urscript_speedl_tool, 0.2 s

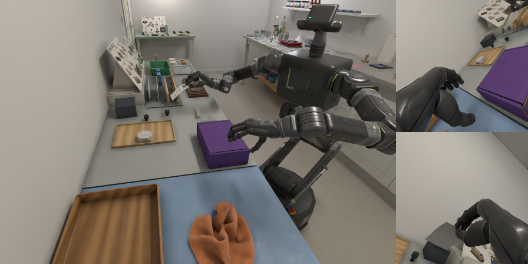R -49 406 1105, -91 36 -21, -36 -93 -3, 0, tips 15 41 124, 23 51 125, 6 52 124, -10 42 56, -22 41 51. L 160 425 595, -41 90 16, 83 44 -33, 69, tips 15 -4 124, 21 -89 125, 4 -89 125, -13 -89 122, -27 -91 109. Base. Camera 590, 1 54 84, 100 -1 0

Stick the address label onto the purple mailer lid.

speedl(in_tool([0.194, -0.039, -0.080, -0.04, 0.00, 0.04]), a=5) # right
rq_move(255) # right
set_thumb([0.000, 0.000, 0.000]) # right
set_index([0.000, 0.000, 0.000]) # right
set_middle([0.000, 0.000, 0.000]) # right
set_ring([0.000, 0.000, 0.000]) # right
set_little([0.000, 0.000, 0.000]) # right
speedl(in_tool([-0.001, 0.001, 0.000, 0.00, 0.00, 0.00]), a=5) # left
rq_move(71) # left
set_thumb([0.000, 0.000, 0.000]) # left
set_index([0.000, 0.000, 0.000]) # left
set_middle([0.000, 0.000, 0.000]) # left
set_ring([0.000, 0.000, 0.000]) # left
set_little([0.000, 0.000, 0.000]) # left
set_base([0.000, 0.000, 0.00])
